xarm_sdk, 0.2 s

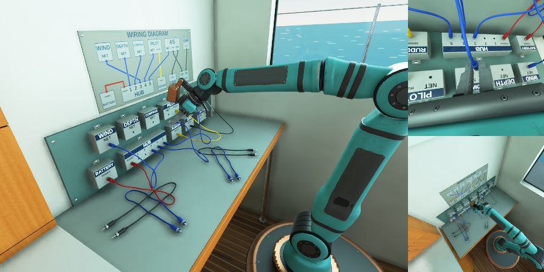R 644 57 204, 64 30 -70, -42 91 0, 11. Camera 107 696 531, 47 -76 -44, -86 -51 -4
arm.set_servo_cartesian([644.4, 57.3, 203.6, 179.6, 45.2, -155.7])
arm.set_gripper_position(87)

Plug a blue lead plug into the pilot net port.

arm.set_servo_cartesian([659.8, -2.3, 201.5, 180.3, 45.2, -173.2])
arm.set_gripper_position(0)
